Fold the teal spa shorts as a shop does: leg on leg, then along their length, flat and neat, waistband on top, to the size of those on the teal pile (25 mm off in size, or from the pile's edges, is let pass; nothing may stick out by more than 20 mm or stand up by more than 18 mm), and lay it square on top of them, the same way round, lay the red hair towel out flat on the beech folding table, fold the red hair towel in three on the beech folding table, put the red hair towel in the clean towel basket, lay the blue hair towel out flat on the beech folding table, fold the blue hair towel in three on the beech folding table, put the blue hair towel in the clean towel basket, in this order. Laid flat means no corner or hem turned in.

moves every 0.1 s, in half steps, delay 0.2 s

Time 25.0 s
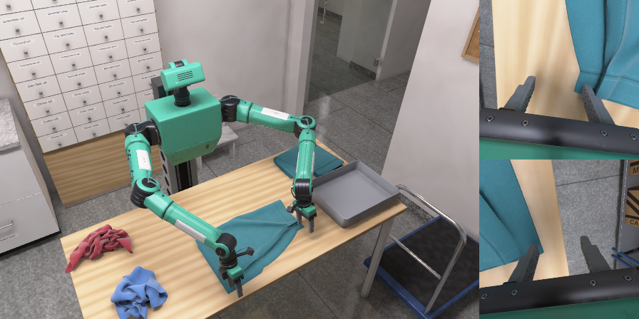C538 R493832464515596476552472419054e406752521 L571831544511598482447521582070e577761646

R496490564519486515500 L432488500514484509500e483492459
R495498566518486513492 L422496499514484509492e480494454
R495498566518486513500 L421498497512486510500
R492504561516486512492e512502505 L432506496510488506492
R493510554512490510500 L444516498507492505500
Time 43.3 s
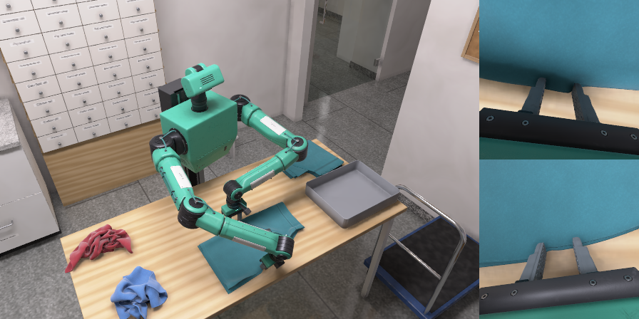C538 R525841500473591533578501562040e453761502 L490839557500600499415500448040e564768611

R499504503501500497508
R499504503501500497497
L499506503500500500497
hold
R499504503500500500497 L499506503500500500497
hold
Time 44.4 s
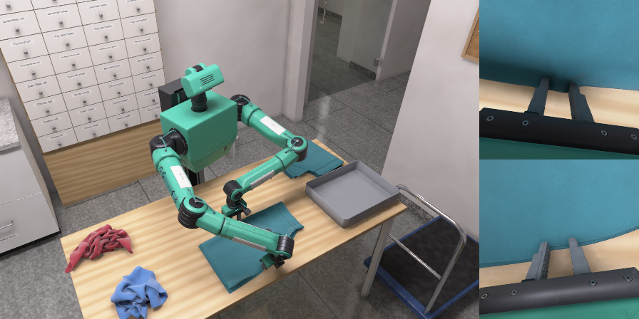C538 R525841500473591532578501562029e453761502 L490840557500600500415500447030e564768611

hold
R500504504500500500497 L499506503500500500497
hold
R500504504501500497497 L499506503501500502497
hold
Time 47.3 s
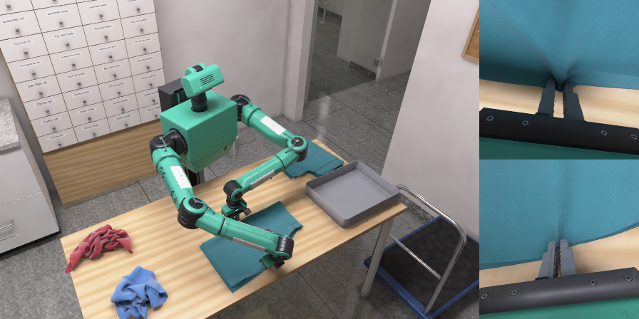C538 R525841500473590533578500562005e453761502 L490839557500600500415500447012e564768611

hold
L502504504
hold
L502506504500500500490
hold
hold
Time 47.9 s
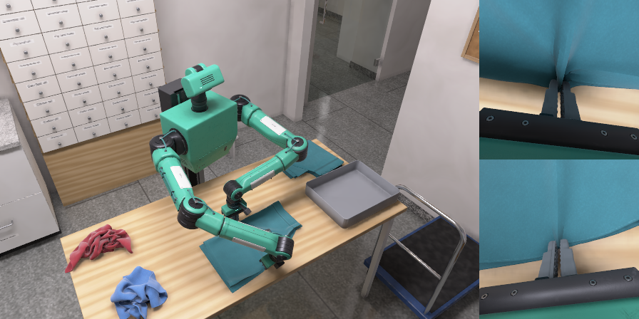C538 R525841500473590533578500562005e453761502 L490839557500600500415500447005e564768611

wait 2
R499492503 L500496504
R499480503 L500484504
R501464502499500498495 L499468503
R500450504 L499456503
R500444504 L500450504
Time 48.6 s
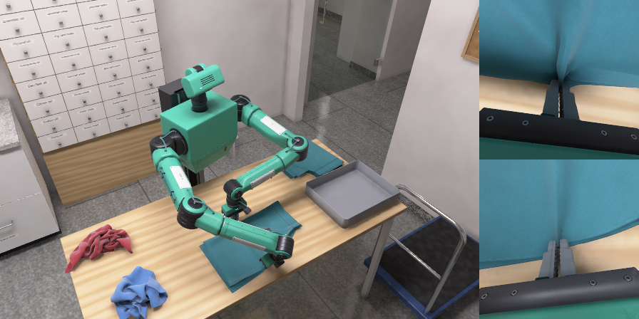C538 R525838500473590533578500562005e453761502 L490838557500600500415500447003e564768612

R499446503 L500450504
R500448500e504472503 L499452503e504488503
R498448501 L496452502e502468499
R499446503 L497452504e502462499
R500448504 L497452504e503470501
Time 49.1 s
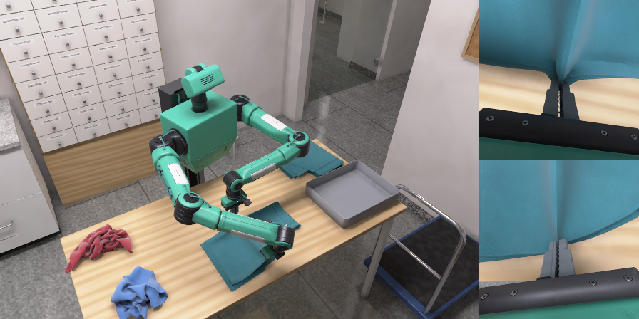C538 R525826500474591533578500562002e450753501 L490826557500600499415500447003e565762612

R500458504 L500460504
R501470502 L500472504
R499484503 L499484503
L499494503
hold
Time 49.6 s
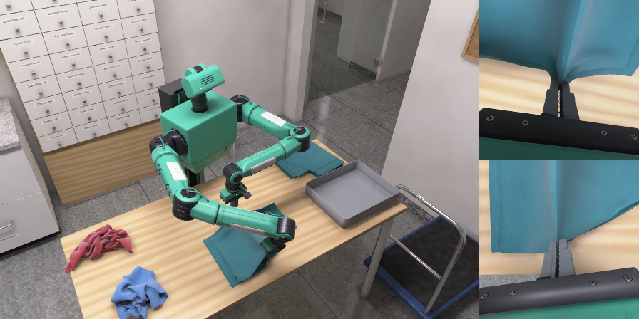C538 R525815500474591533578500562002e449748500 L490815557500600500415500447003e566754612

hold
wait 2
R501502502497500499500 L499504503
R502508504494502497500 L499508503
R503516505490502494500 L500514504
R503520505489502492500 L500518504
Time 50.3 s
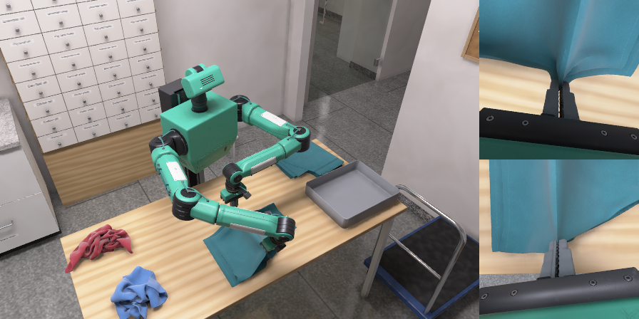C538 R525815500475591532578500562002e449748500 L490816557500600500415500447003e566754612

R503524505488504490500 L502522504
R503526505487506489500 L501522502
R504526507485504490500 L501522502
R504524507485504490500 L500524504
R504524507486504491500 L500524504
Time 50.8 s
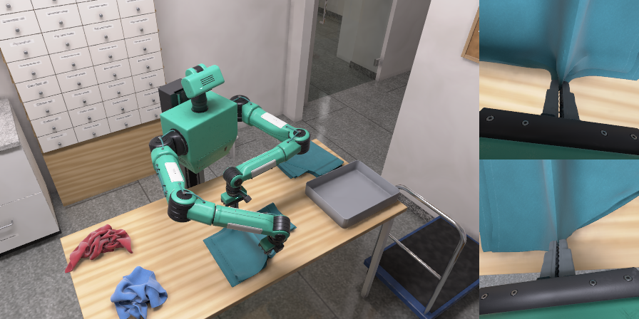C538 R526821501482595524580500560002e445748499 L490821557500600500415500447003e566757612

R502524508488504490500 L502522504
R504524507488504490500 L502522504
R503522505488504490500e495498498 L502520504
R502516504489504492500 L501516502
R502510504492502493500 L499512503
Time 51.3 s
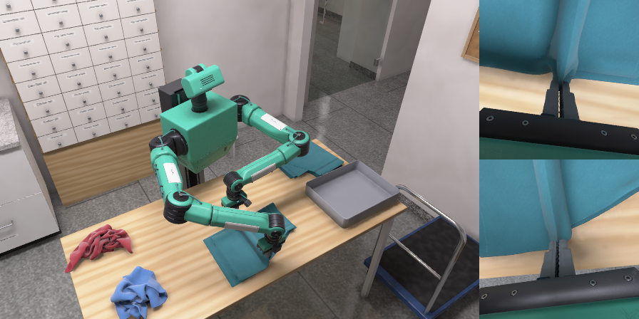C538 R527829502492599512583500556002e442749498 L491828558500600500415500447003e566761612

R500506504
hold
L501498502
hold
R501498502500500500540 L501500502500500500540
R501500502500500500540 L499502503500500500540
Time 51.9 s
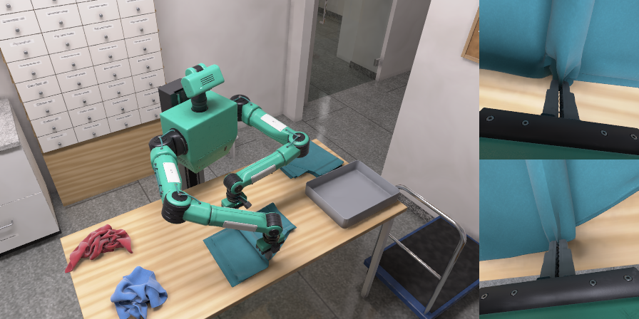C538 R527831502496600508583499555002e440748497 L491830558500600500415500447003e566762612

R499502503498500501540 L499502503500500500534
R499500503498500501522
hold
hold
hold
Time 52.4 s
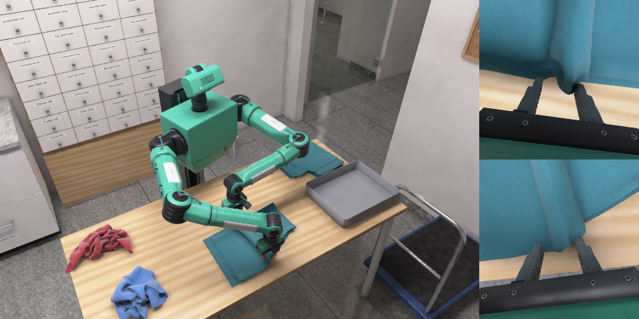C538 R527832502495600507583500555048e441748497 L491831557500600500415500447048e565762612

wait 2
R500498504500498500520 L498498501500500500510
R501498506499496498500 L497500499
R500498509499494498500 L495500496
R501498511497492499500 L493498495
R500498513497490499500 L493498495
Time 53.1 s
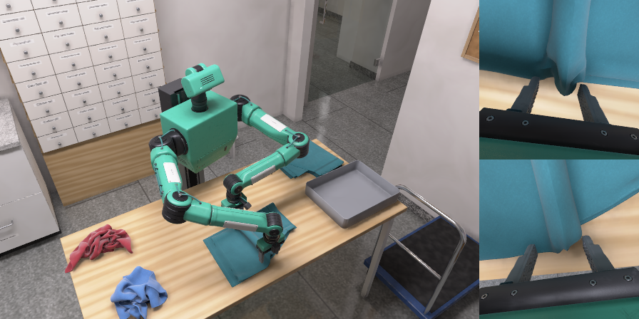C538 R527832503496600507582500557068e441748497 L490831557500600500415500447058e565763611

R500498513496490497500 L494498494
R501498511496490497500 L496500493
R500498509496488497500 L497500495
R498498510497488499500 L500504496
R498500508497488499500 L503506496
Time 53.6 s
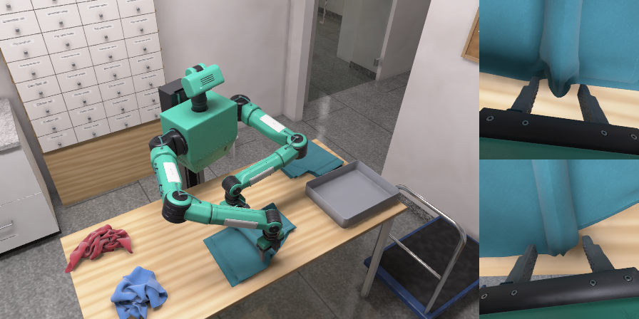C538 R528832505497600504577500564068e441748497 L489831555500600500415500447058e563763610

R499502507496488497500 L501508497
R498504505496488497500 L501510497
R497508506498488496500 L500510500
R498512505498490496500 L499510503
R499516503497492499500 L499510503
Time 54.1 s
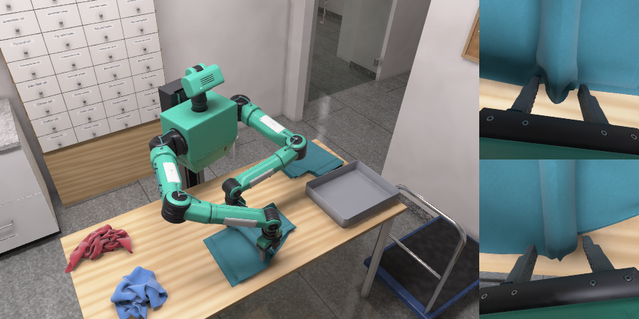C538 R527833506499600501569500573068e440748497 L489834553500600500415500447058e562764609

R499520503497494499500 L499510503
R499524503 L499508503
R499524503 L499508503
R499520503 L501506502
R501516502 L502504504
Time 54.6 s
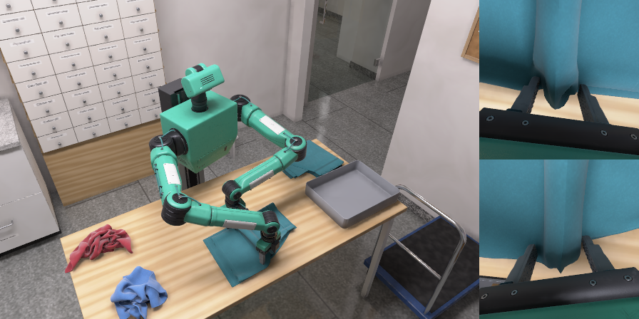C538 R527838507500600500565500576068e440751497 L489836553500600500415500447058e562766609

R501508502
hold
hold
hold
hold
R497502499500500500532
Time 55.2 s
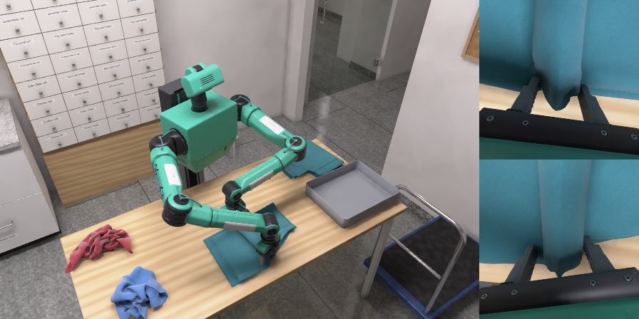C538 R527841507500600499565500576068e441752497 L489837553500600500415500447058e562766609

R496502497
hold
hold
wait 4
R498480501500502500500
R498456501500504500500
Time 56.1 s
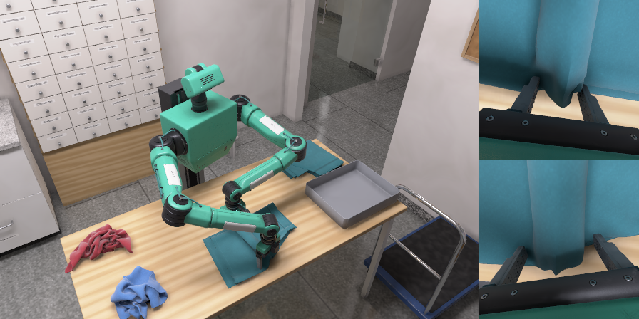C538 R527841506500600500565500576100e440752497 L489837553500600500415500447058e562766609

R498442501500506500500
R496444500500510500500e491468500
R487458484500516500500
R475474470500520500500
R467488459500518500500
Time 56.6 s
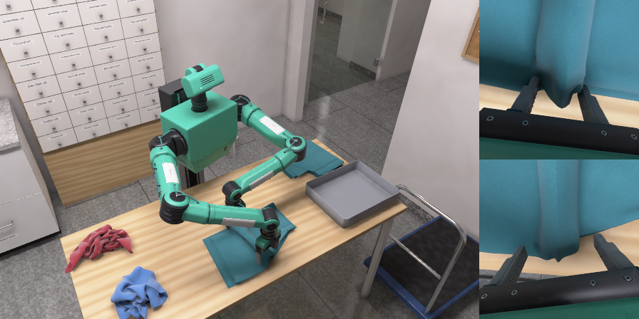C538 R526831506500600500568500573100e438747497 L489837553500600500415500447058e562766609

R465492460500516500500
R478496476
hold
hold
hold
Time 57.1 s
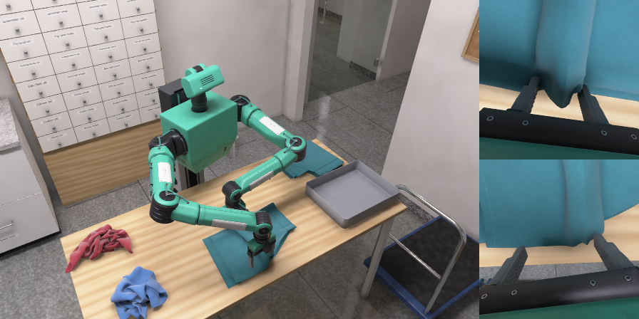C538 R519828497500600500578500562100e430745495 L489837553500600500415500447058e562767609

R498498501500500500460
R492498493500502500460
R485500485500506500460
R477506478500510500460
R472512474500512500478
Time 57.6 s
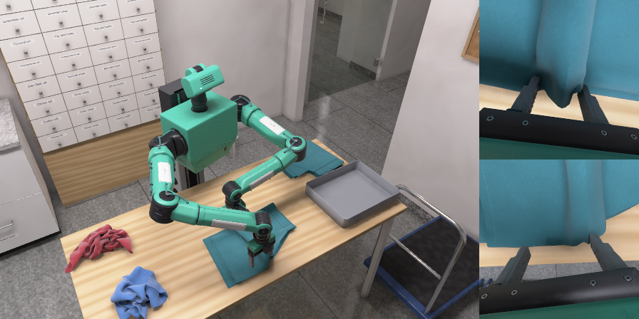C538 R519828496500600500578500562079e430746495 L489837553500600500415500447058e562767609

R475516475500512500500
R480518479499512498500
R486522487499510498500
R491524491500508500500
R495530496
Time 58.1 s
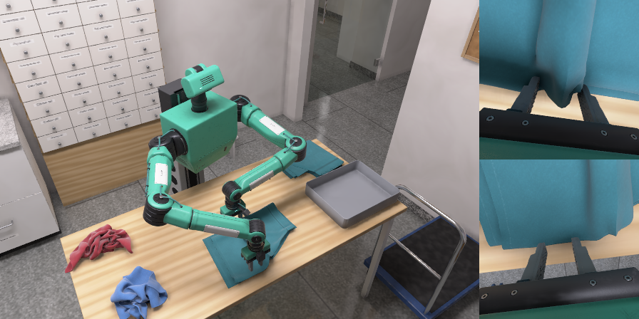C538 R513832489500600500584500554038e424748494 L489837553500600500415500447058e562767609

R498534496
R497530499e512514501
R498522501e510504502
R499510503e512506501
hold
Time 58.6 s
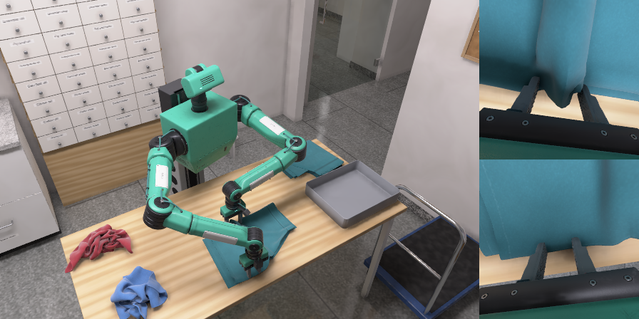C538 R511840487500600500586500551038e424751493 L489837553500600500415500447058e562766609

L500500500
hold
hold
hold
R495502498500500500490
R489502497500500500490
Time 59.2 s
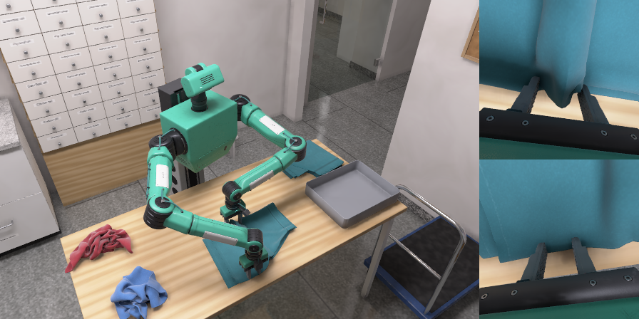C538 R511841487500600500586500551038e425751494 L489837553500600500415500447058e562766609

R486502494498500501490
R486502494498500501490
R489502497500500500490
hold
R498504501500500500497
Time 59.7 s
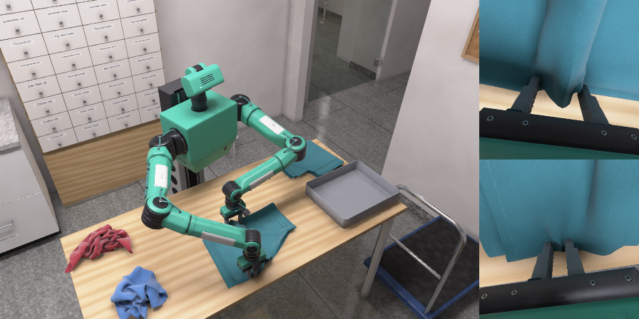C538 R509841486500600500586500551015e423751493 L489837553500600500415500447058e562766609

hold
hold
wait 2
R497482504
R500462504
R505452509498498501500
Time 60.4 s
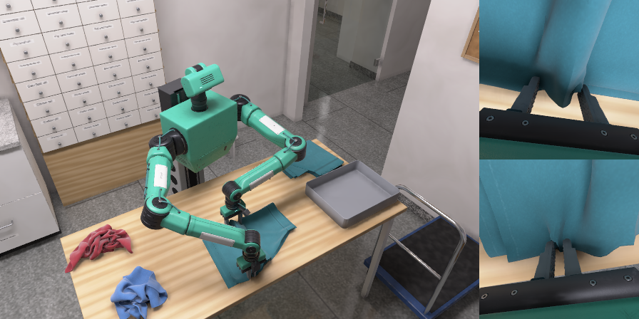C538 R509841486500600500586499551013e422752493 L489837553500600500415500447058e562766609

R510452515498494501500
R521462527500492500500
R528474535500494500500
R521488527500496500500
hold
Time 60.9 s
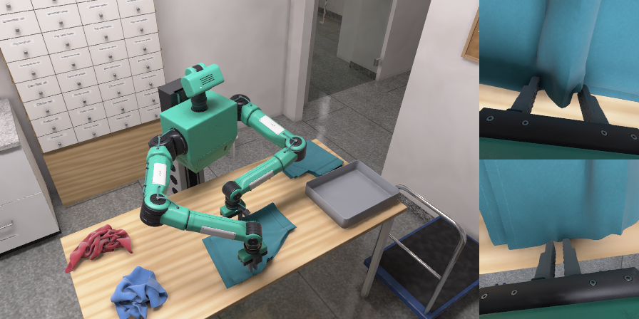C538 R511831488500600500584500554012e422747493 L489837553500600500415500447058e562766609

hold
hold
R507498512500498500540
R516498521500498500540
R522500529500496500540e532498505 L499498503
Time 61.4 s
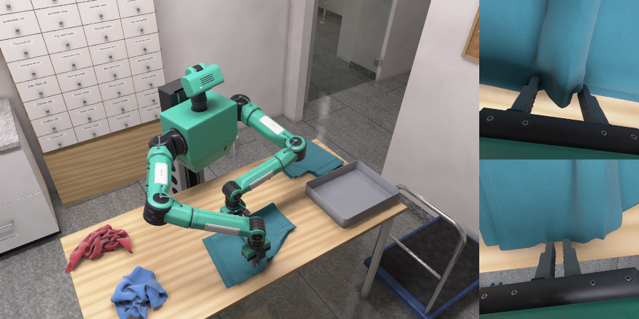C538 R514830491500600500583500555012e424747494 L489837553500600500415500447058e562766609

R527502533500496500540
R524504532500496500530
R521506527500496500500 L499496503
R516510521500496500500
R512514518
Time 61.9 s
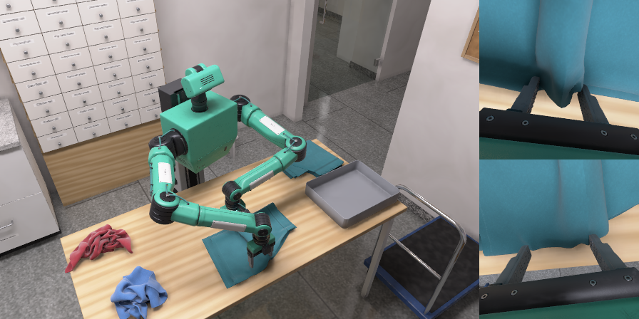C538 R519831498500600500582500558088e431746495 L489837553500600500415500447058e562766609

R508524514
R505532513 L501496502
R503532510
R501524506
R501512502 L499498503
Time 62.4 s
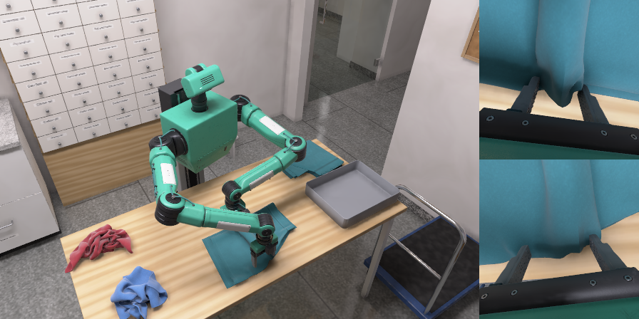C538 R522837502500600500581500559088e435749496 L489837553500600500415500448058e562766609

hold
R499500503
hold
R499500503498500501490 L498500501500500500482
R499500503498500501490
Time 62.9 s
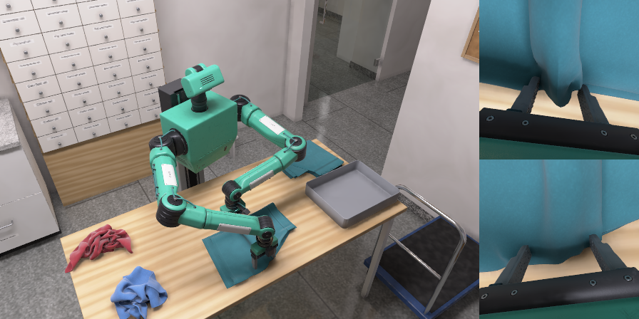C538 R523840502500600500580499559088e436751496 L489837553500600500415500447058e562766609

R499500503498500501490 L499498503
R498500501500500500490
R498500501500500500490
R498502501498500501490
R499500503498500501490
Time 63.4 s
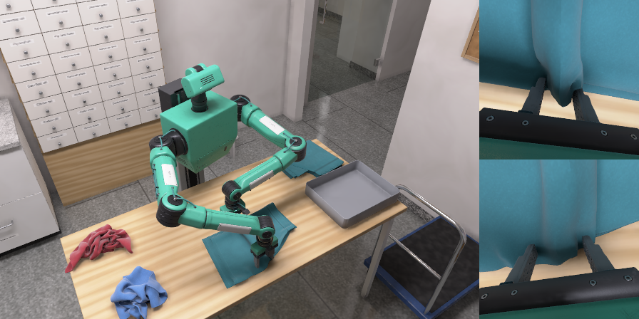C538 R523840502501600500580499559059e436751496 L489837553500600500415500447040e562766609

R497500504498500501490
R496500502501500502495
hold
R498500501498500501500
hold
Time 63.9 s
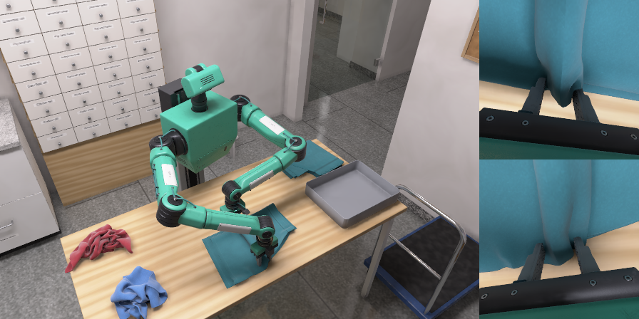C538 R523840503500600501580499560044e436751496 L489837553500600500415500447040e562766609

hold
hold
R504496503501500497510
R509494504504500495500
R506494503
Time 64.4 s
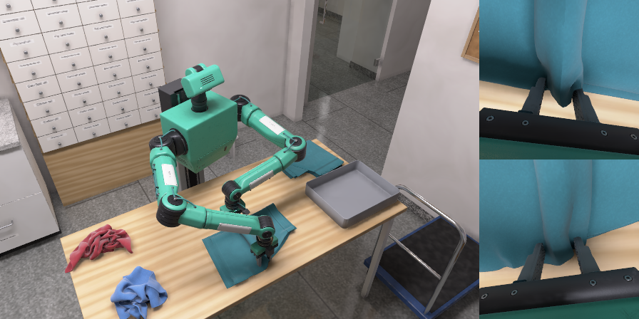C538 R523840503501600500580500560046e436751496 L489837553500600500415500447040e562766609

hold
hold
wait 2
R501502502503500496500
R501506502503500494500
R499508503505500493500
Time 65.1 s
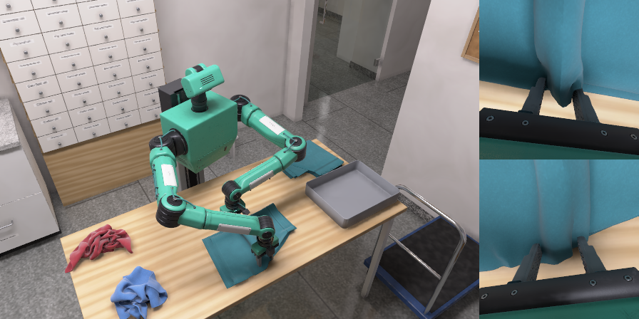C538 R524839503502600502580497560054e435752496 L489837553500600500415500447040e562766609

R500506504503500494500
R499504503503500496500
hold
hold
R503504505501500497490 L501498502500500500490
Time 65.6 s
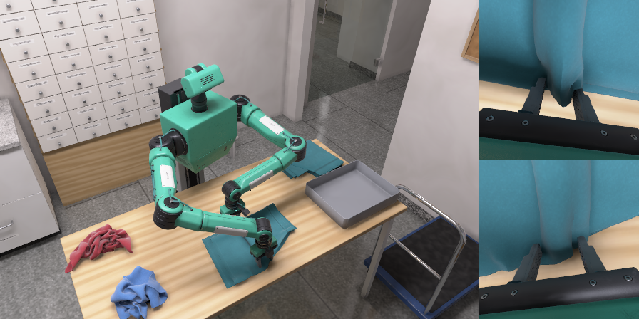C538 R524840503507600505580491559054e432753495 L489837553500600500415500447040e562766609

R506504506503500496490
R506504508503500496490
R507504510503500496494
hold
R501504506502500499497
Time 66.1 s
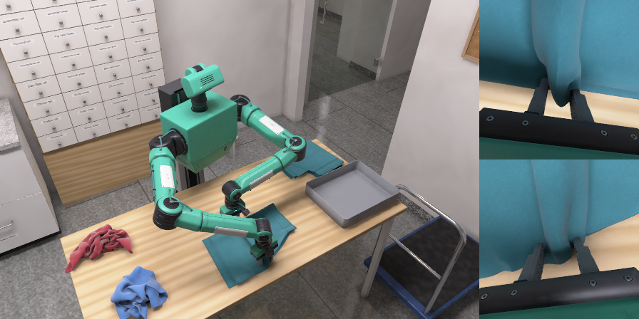C538 R525840503509599506580489559041e432754495 L489837553500600500415500448030e562766609

hold
R500504504
hold
hold
R503504505503500496490 L501500502500500500490
R505504509503500494490
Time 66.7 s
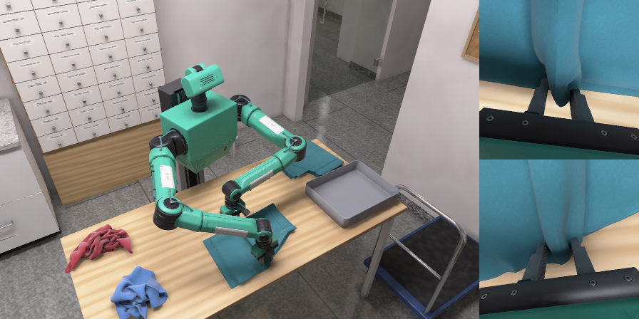C538 R525840504510599507580488559036e432754495 L489837553500600500415500448030e562766609

R505504509503500494496
R507504510504500495500
hold
hold
hold
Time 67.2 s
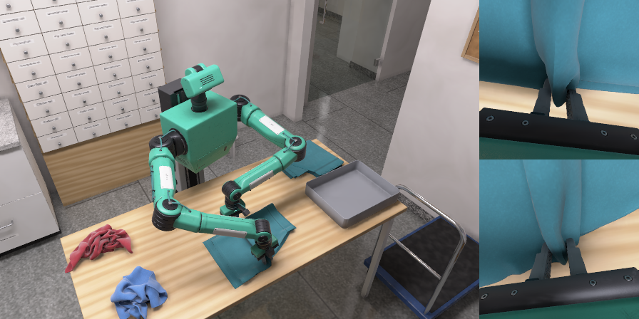C538 R526840504513599509579484559022e431755495 L489837553500600500415500448020e562766609

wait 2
R504504507501500497490 L499498503498500501490
R504506507501500497490 L499498503498500501490
R504504507502500499493 L499498503500500500494
R505504509502500499493 L501498502500500500494
R506504508501500497495
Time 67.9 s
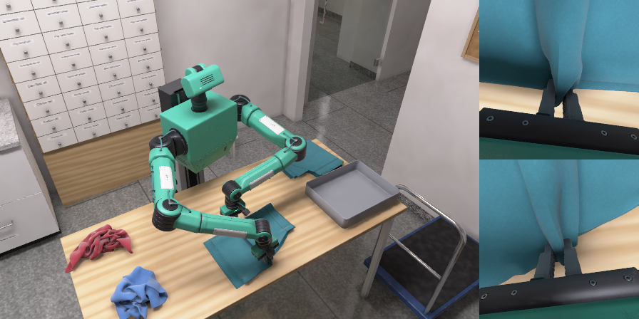C538 R527840505514598510579483558013e431756495 L489837553500600500415500447010e562766609

R506504506501500497495e510500502
R503504505
hold
hold
hold
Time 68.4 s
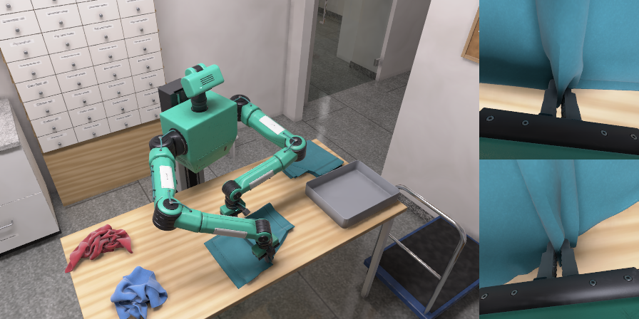C538 R528840505515598511579481558008e432755495 L489837553500600500415500447007e562766609

hold
R500496504 L499492503
R500486504499498503500 L499482503
R500472504497498504500 L499470503500498500500
R499460503496500505500 L499464503
R496454502495500507500 L500458504500498500500
R496450502495500507500 L500454504500498500500
R499450503495500507500 L499452503500496500500
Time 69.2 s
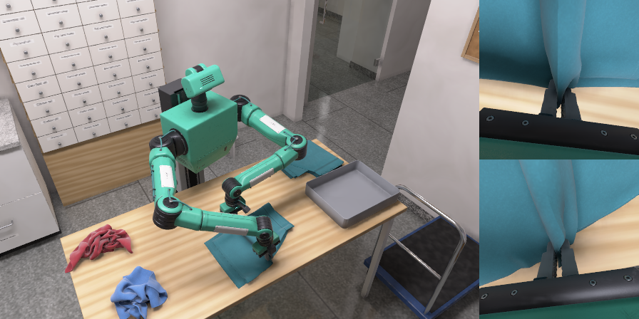C538 R528836506513599510579484559008e432752495 L489831553500600500415500447007e563763609

R498450501495500507500 L499452503
R496450502495500507500 L500452504500498500500
R496450502494500506500 L500452504498498501500
R498450501495500507500 L500452504500496500500
R498450501495500507500 L499452503500496500500
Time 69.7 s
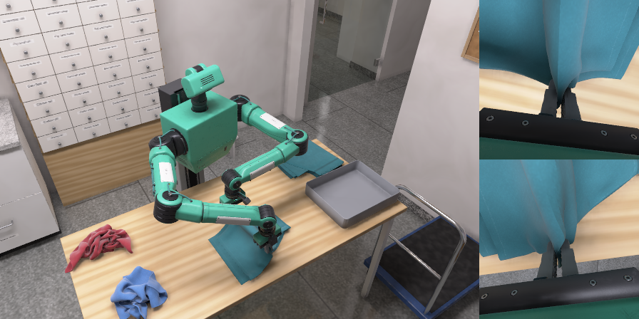C538 R527823505507600505580491559007e433745496 L489819554500600500417500445007e563757609

R499454503497500506500e511468508 L499458503
R496458502496500505500e513474507 L501462502500498500500
R498466501496500505500 L502468504
R499474503497500504500 L499476503500498500500
R499484503 L499486503
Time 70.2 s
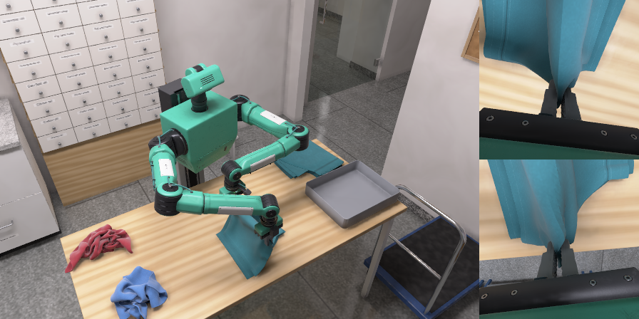C538 R527811505502600501580498560007e435737497 L489808554500600500418500443007e564751610

hold
hold
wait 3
R499488503 L500488504
R498476501498502501500 L500476504
R498468501 L502468504498502501500
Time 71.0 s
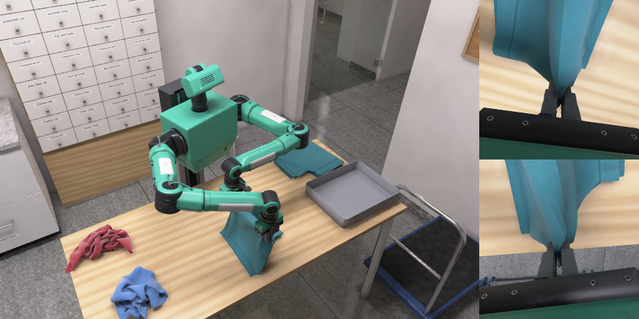C538 R527808505501600500580499560007e435736497 L489805554500600500419500442007e564749610

R496466502501504502500 L503466505498504501500
R496460502501504502500 L503462505500504500500
R496456500500504500500 L503456505500504500500
R496452500500504500500 L503452505500504500500
R493450499498506501500 L506450506500506500500
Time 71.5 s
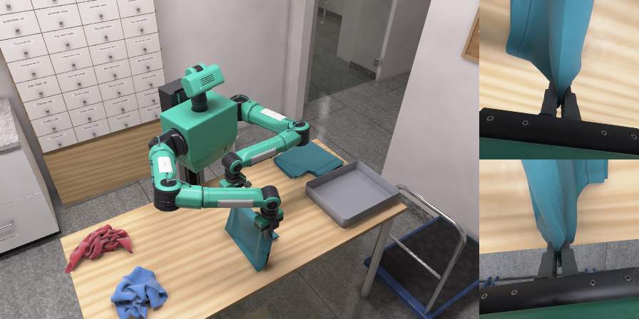C538 R526801505500600500582500558007e434733498 L490798554500600500417500444007e564745611

R495448498498508501500e497474506 L506448508500508500500
R493446499500508500500 L509448509500508500500
R490446498500510500500 L509448509500508500500
R490450498500510500500 L509448509500510500500
R493452499500512500500 L515452510500512500500
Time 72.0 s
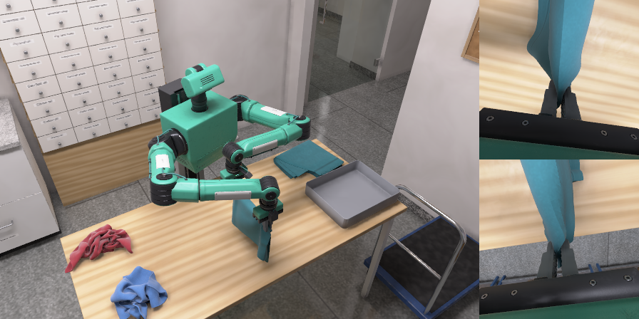C538 R525788503500600500585500553007e432727499 L491785555500600500414500449007e565738613

R498454501500514500500 L523456513500514500500
R511458503500516500500 L540460519501516497500e520478528
R524460507502518499500 L556460524501518497500e529462546
R534460513501518497500 L572460529501518497500e535460556
R543460516500520496500 L582460531503520496500e537460564
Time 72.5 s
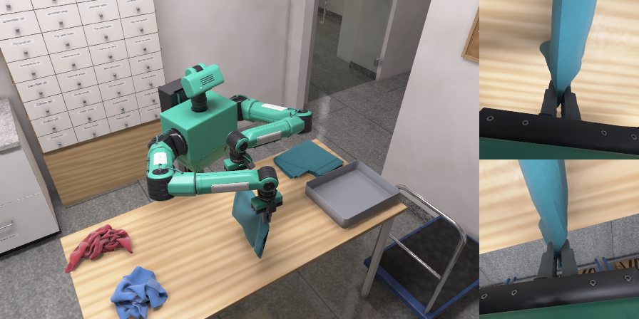C538 R524776503501600500591499542007e431722500 L497773558501600500409501459007e567732617

R549462519502522495500 L590464533502522495500e537464569
R553466519502522495500 L597466532502522495500e536470571
R553468519501524493500 L601468532502522495500e533466578
R553470522501524493500 L601470532501524493500e530476573
R547472520501524493500 L597472529501524493500e523478569
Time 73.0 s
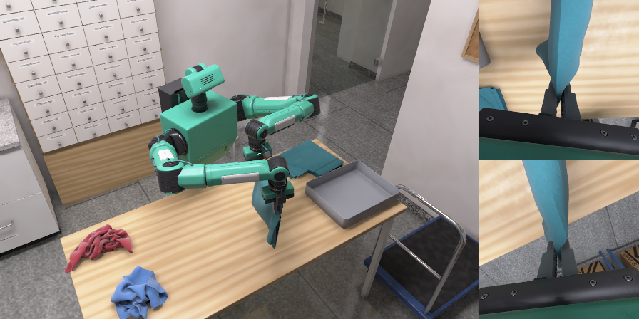C538 R536767506504600501597496525007e440718504 L519764565505600501403505477007e577722635

R542476518501524493500 L591476526501524493500e518478563
R533480514500524491500 L583478519501524493500e514486551
R524482512500524491500 L571482514501524493500
R511486508501522493500 L558488510501522493500
R500488504501522493500 L548488504501522493500
